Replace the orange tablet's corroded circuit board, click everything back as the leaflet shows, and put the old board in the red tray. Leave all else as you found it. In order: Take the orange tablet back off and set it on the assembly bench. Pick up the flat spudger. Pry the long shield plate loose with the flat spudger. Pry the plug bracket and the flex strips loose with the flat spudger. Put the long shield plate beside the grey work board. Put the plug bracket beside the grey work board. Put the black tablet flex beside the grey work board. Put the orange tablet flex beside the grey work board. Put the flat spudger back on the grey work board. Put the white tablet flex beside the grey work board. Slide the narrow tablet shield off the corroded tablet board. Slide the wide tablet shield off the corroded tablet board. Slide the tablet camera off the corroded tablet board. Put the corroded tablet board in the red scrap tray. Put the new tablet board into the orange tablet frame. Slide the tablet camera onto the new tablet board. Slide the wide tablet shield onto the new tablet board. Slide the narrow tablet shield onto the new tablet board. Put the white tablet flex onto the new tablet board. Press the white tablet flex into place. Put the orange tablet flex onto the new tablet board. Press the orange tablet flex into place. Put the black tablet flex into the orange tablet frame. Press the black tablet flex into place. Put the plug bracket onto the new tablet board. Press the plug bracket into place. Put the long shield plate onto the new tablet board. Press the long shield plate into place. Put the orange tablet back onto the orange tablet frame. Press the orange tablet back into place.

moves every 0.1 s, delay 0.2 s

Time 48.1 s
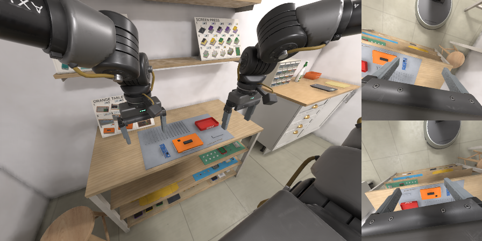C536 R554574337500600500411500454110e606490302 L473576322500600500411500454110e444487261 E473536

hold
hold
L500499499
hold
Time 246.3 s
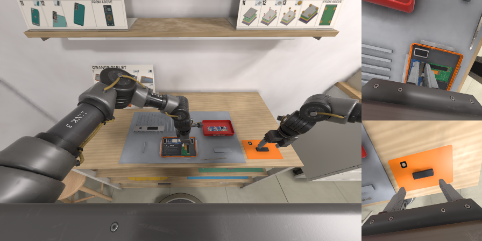C552 R619652317500600500600500500086e650551275 L511666331514599501501501400015e451563325 E500552

L500498500
L499495500500500501497
L494494500500500504500
L488494499500500507497
L484496499500500510500
L485496500500500510497
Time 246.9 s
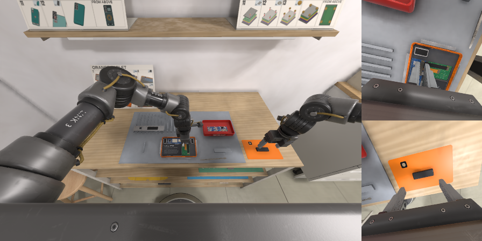C552 R619652317500600500600500500086e650551275 L511665331513599501500501400012e451561325 E500552

L491498500500500507500
L496499500500500503497
hold
hold
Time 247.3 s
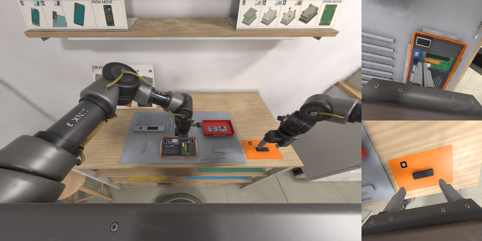C552 R619652317500600500600500500086e650551275 L505663331500600501500501400002e455558324 E500552

hold
L504501500
L508503500
L510504500
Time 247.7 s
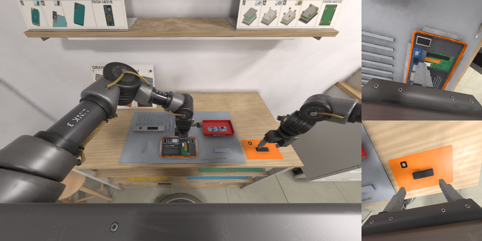C552 R619652317500600500600500500086e650551275 L505663331500600501500501400000e455558324 E500552

L509503500
L506503500
L502503500
L499503500
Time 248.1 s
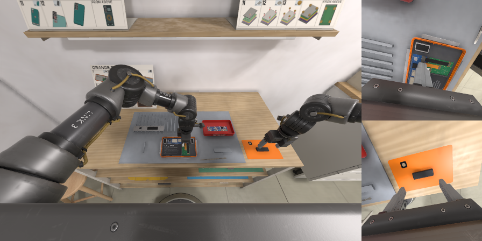C552 R619652317500600500600500500086e650551275 L508664331500600501500501400000e459560324 E500552

L499503500
L500502500
L500502500
L500504500499500500500
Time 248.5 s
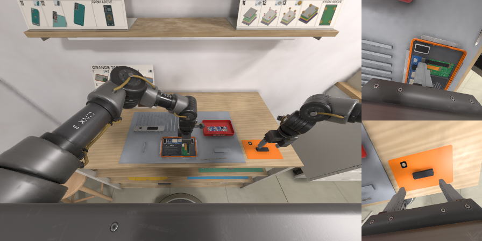C552 R619652317500600500600500500086e650551275 L509665331500600501500501400000e460561323 E500552

L500506500
L500508500
L500510500
hold
hold
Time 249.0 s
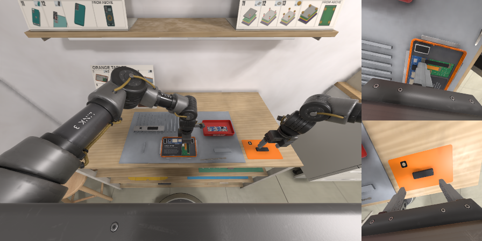C552 R619652317500600500600500500086e650551276 L509666332500600500500500400000e460561324 E500552

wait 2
L500506499
L500503499
L500500499
L500497499
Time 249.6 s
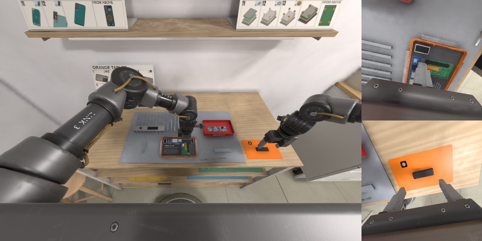C552 R619652317500600500600500500086e650551276 L509666332500600500500500400000e460561324 E500552

L500498500
L500500500
L500502500
L500502500
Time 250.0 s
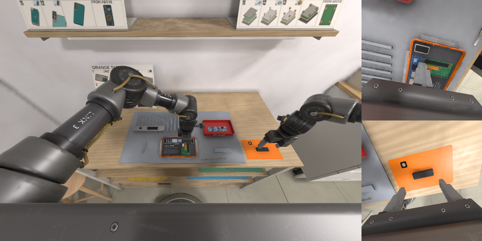C552 R619652317500600500600500500086e650551275 L509665331500600500500500400000e459561323 E500552

hold
hold
L498498500
L494494502500500500540
L484490506500500500540
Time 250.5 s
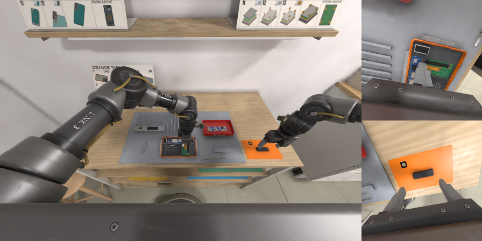C552 R619652317500600500600500500086e650551275 L509666331500600500500500400000e460561323 E500552

L473488511500500500540
L460489516500500500532e466484507
L452491519
L446492521
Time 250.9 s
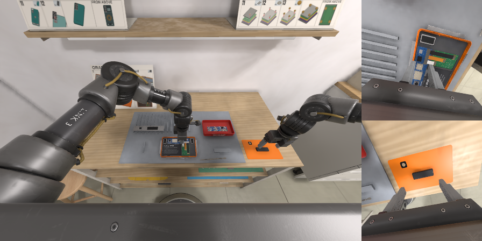C552 R619652317500600500600500500086e650551275 L502662334500600500500500400039e454558325 E500552

L446492521
L446493521
L447492521
L447492521
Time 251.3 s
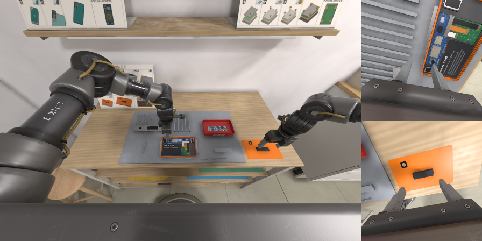C552 R619651317500600500600500500086e650551275 L481658342500600500500500400050e437552326 E500552

L447493521
L449493520e461499493
L453493519
L463495514
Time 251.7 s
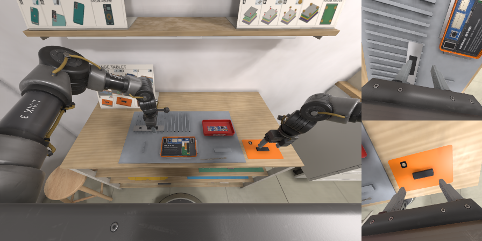C552 R619651317500600500600500500086e650551275 L460655351500600500500500400050e421548325 E500552

L476497509
L489499504
hold
hold
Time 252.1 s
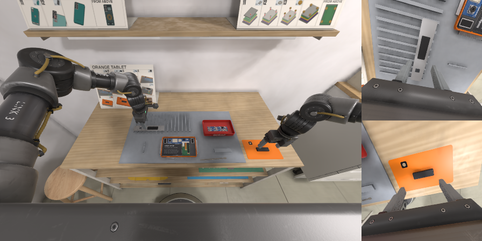C552 R620652317500600500600500500086e651551275 L447654356500600500500500400050e410548323 E500552

L500500500
hold
L501502500
L503507500
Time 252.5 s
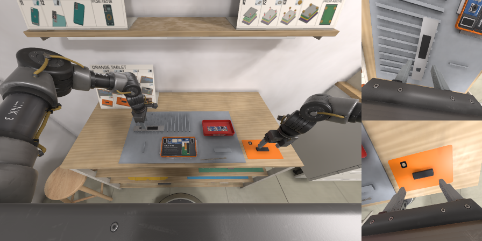C552 R619652317500600500600500500086e650551275 L447654356500600500500500400050e410548323 E500552

L505515500
L507523501
L507524501
L505521500
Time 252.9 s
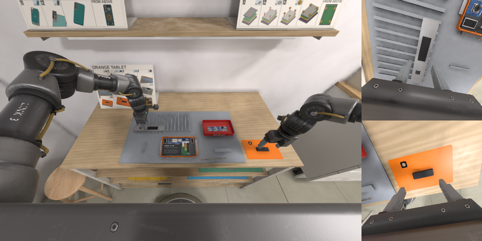C552 R619652317500600500600500500086e650551275 L448657356500600500500500400050e411550323 E500552

L503514500
L500508500
L499504499
hold
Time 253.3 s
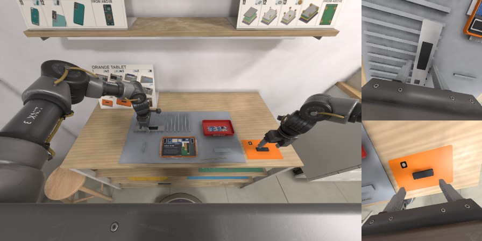C552 R619652317500600500600500500086e650551275 L450665357500600500500500400050e415556324 E500552

hold
L500500500500500500496
hold
hold
L500500500501500500496
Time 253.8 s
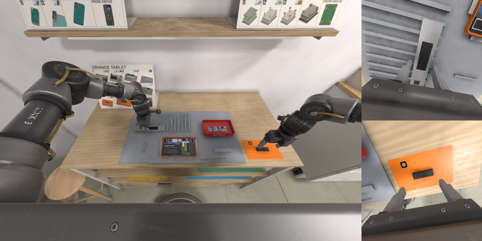C552 R619652317500600500600500500086e650551275 L450665356500600500500500400050e414557324 E500552

hold
L500500500500500500496
hold
L500501500500500500496
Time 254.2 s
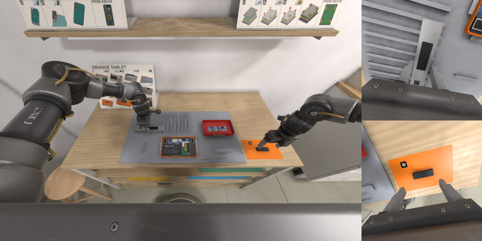C552 R619652317500600500600500500086e650551275 L450665357500600501500501400042e414557324 E500552

hold
L499501500500500500496
hold
hold
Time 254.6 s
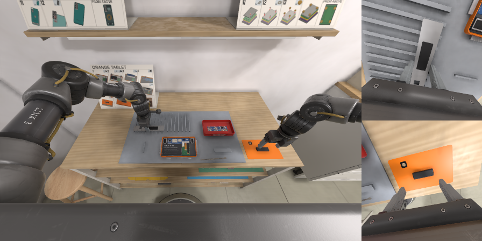C552 R619652317500600500600500500086e650551275 L450665357500600500500500400039e414557324 E500552

L500500500
L500498500500500500505
L500496500
L499492500
L500490499
L500490500
L500492500
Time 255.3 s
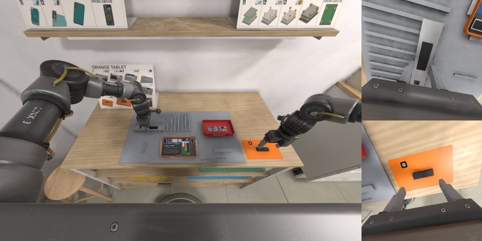C552 R619652317500600500600500500086e650551275 L450664356500600500500500400039e414556324 E500552

hold
hold
hold
L506500497
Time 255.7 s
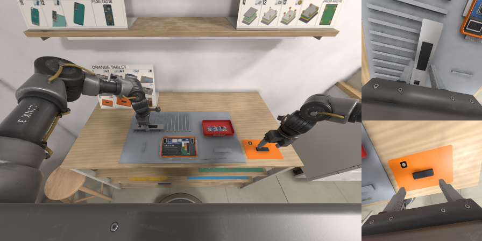C552 R619652317500600500600500500086e650551275 L450661356500600501500501400039e413554324 E500552

L514499493
L527498488
L537498483
L545498478
